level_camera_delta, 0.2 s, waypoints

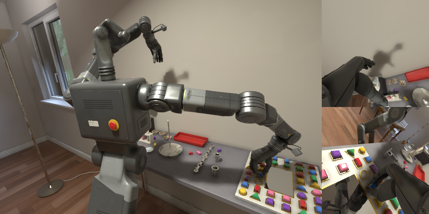R 426 572 654, 0 100 0, -99 0 13, 9, tips 14 32 124, 24 57 125, 6 55 126, -10 43 56, -22 42 51. L -20 17 1072, 0 100 0, -35 0 -94, 96, tips 15 12 123, 21 -106 124, 4 -106 125, -13 -107 122, -28 -104 102. Base. Camera 608, -3 29 96, 100 9 0

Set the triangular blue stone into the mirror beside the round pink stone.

R500503501500500500491t501511497i498493497m500497498r500500500l501499500 L500500500500500500500 B500500500
